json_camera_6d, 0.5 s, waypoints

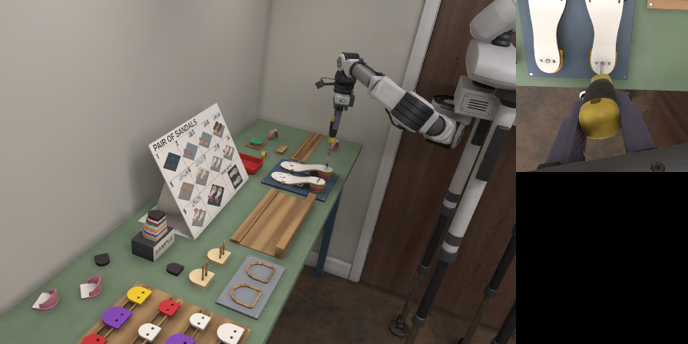R 282 -173 1518, -11 88 47, 13 -45 88, 31. Base. Camera 761, 11 -88 -47
{"arm": {"position": [0.282, -0.173, 1.518], "rotation": [-0.985, -0.157, 0.064, 0.130, -0.454, 0.881], "gripper": 0.031}, "base": [0.000, 0.000, 0.000]}

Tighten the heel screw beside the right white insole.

{"arm": {"position": [0.282, -0.175, 1.519], "rotation": [-0.533, 0.347, -0.771, -0.839, -0.332, 0.431], "gripper": 0.022}, "base": [0.000, 0.000, 0.000]}
